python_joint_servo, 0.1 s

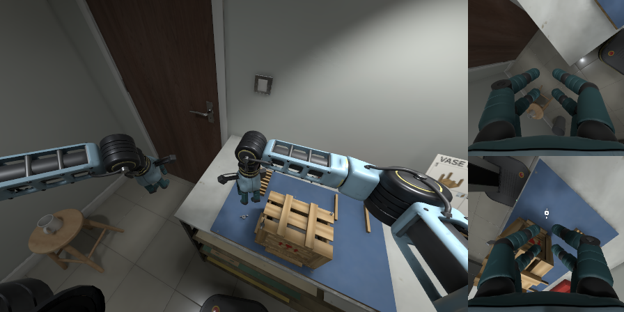R joints 75 14 -86 91 -104 90 -125, 436 14 203, 0 0 -100, 93 36 -1, 16, tips 18 -16 131, 19 16 131, -19 17 131, -19 -17 131. L joints 111 82 -122 132 -116 70 -95, 433 313 243, 37 7 -93, -80 -49 -36, 18, tips 18 17 131, 19 -17 131, -19 -18 131, -19 18 131. Torso joints 889. Base. Camera 134 14 710, 68 10 -72, 14 -99 0
right.servo_j([1.317, 0.248, -1.508, 1.587, -1.815, 1.576, -2.178])
right.gripper.move(0.016)
right.move_thumb(0.018, -0.016, 0.131)
right.move_index(0.019, 0.016, 0.131)
right.move_middle(-0.019, 0.017, 0.131)
right.move_ring(-0.019, -0.017, 0.131)
left.servo_j([1.942, 1.432, -2.136, 2.303, -2.026, 1.214, -1.658])
left.gripper.move(0.018)
left.move_thumb(0.018, 0.017, 0.131)
left.move_index(0.019, -0.017, 0.131)
left.move_middle(-0.019, -0.018, 0.131)
left.move_ring(-0.019, 0.018, 0.131)
torso.move(0.889)
base.move(0.000, 0.000, 0.000)

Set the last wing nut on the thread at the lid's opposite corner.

right.servo_j([1.221, 0.213, -1.596, 1.488, -1.910, 1.446, -2.218])
left.servo_j([1.942, 1.434, -2.137, 2.302, -2.026, 1.213, -1.661])
